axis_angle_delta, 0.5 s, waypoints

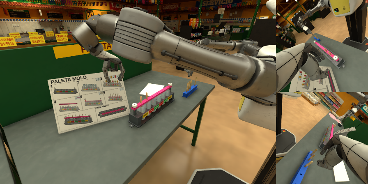R 505 -311 968, 1 4 -100, 3 100 4, 11, tips 15 32 134, 16 70 136, 7 47 80, -11 43 71. L 641 343 1087, 0 1 -100, 29 96 0, 41, tips 14 -22 134, 25 -79 136, 7 -80 135, -11 -43 71. Base. Camera 123 742 1328, 60 -67 -44, -75 -67 -1

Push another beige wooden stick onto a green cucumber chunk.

right position: -1.6 -11.4 -2.5; rotation: -0.75 0.38 0.54 2.3; gripper: 1.1; thumb: 0.0 0.0 0.0; index: 0.0 0.0 0.0; middle: 0.0 0.0 0.0; ring: 0.0 0.0 0.0
left position: 0.0 0.0 0.0; gripper: 4.1; thumb: 0.0 0.0 0.0; index: 0.0 -0.1 0.0; middle: 0.0 0.0 0.0; ring: 0.0 0.0 0.0
